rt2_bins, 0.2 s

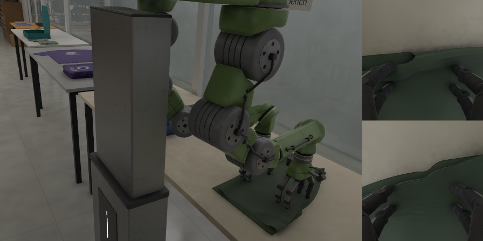R 446 -154 821, 0 0 -100, -100 -1 0, 95, tips 18 -55 147, 18 55 147, -18 55 147, -18 -55 146. L 445 27 820, -1 0 -100, 100 0 -1, 95, tips 18 55 147, 18 -55 147, -18 -55 147, -18 55 147. Base. Camera -416 -685 1459, 52 76 -38, 84 -54 6

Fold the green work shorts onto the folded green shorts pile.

0 128 128 126 128 128 128 63 128 128 128 128 128 128 128 128 128 128 128 128 128 128 126 128 128 128 63 128 128 128 128 128 128 128 128 128 128 128 128 128 128 128
